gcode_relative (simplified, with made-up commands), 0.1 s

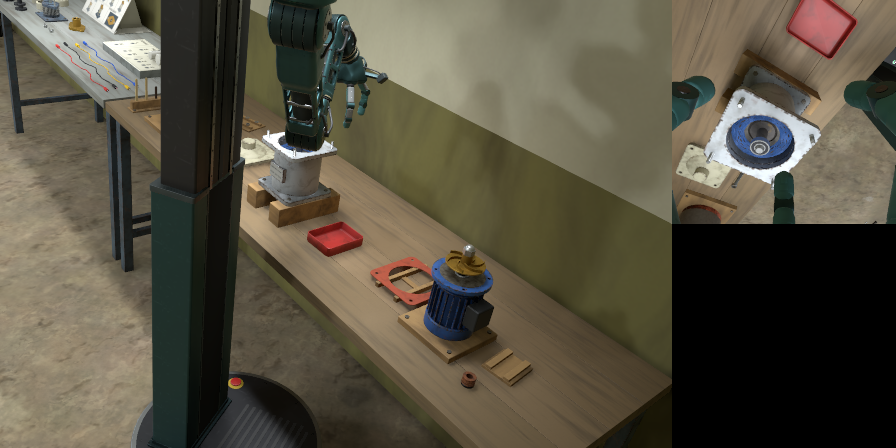R 66 413 346, 0 0 -100, -49 -87 0, 106, tips 0 -65 152, 51 29 152, -52 30 152. Base. Camera 548 -1179 986, -24 83 -51, 93 35 13

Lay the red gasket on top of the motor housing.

G91 G1 X21.9 Y-12.6 Z-7.0 A0.1 B-0.1 C-4.6 S87.2
M100 (thumb) 0.0 2.7 0.0
M100 (index) -3.4 -1.4 0.1
M100 (middle) 2.6 -1.8 0.0
